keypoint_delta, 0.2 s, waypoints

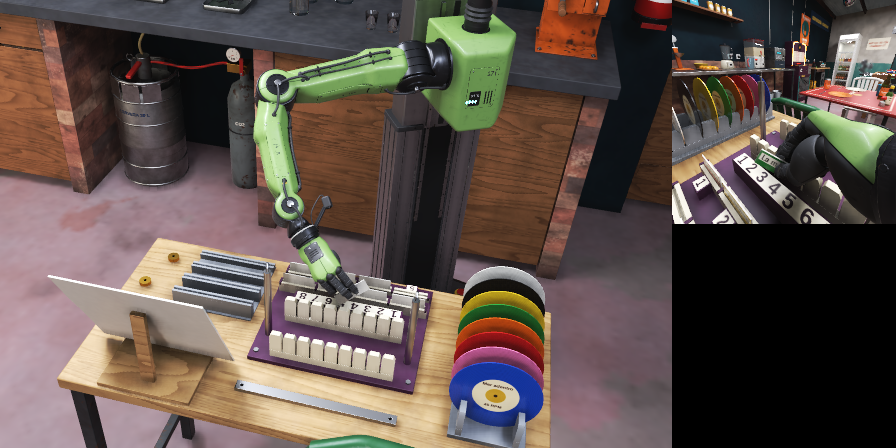R 75 1073 1175, 58 82 -6, 17 -19 -97, 0, tips 15 41 124, 23 53 125, 7 53 125, -10 43 56. Base. Camera 1956, 2 60 80, 100 -4 0

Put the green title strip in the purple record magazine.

R544499510489507471486504471t502516494i499493498m499492496r500500500 B500500500
